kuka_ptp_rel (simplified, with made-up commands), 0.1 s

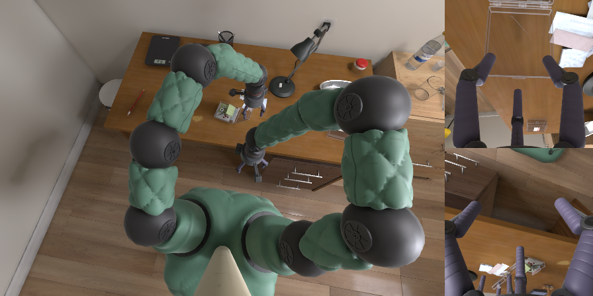R joints -19 14 50 111 -60 22 27, 317 -54 95, 0 0 -100, -78 63 0, 102. L joints -17 55 18 75 -24 40 -35, 565 -40 87, -1 -7 -100, 95 31 -3, 74. Torso joints 251. Camera 31 8 947, 36 6 -93, 16 -99 0

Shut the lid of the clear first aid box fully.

L: PTP_REL {A1 1.92, A2 -0.67, A3 -0.41, A4 0.57, A5 5.63, A6 -0.34, A7 -6.39}
L: GRIP(74.3)
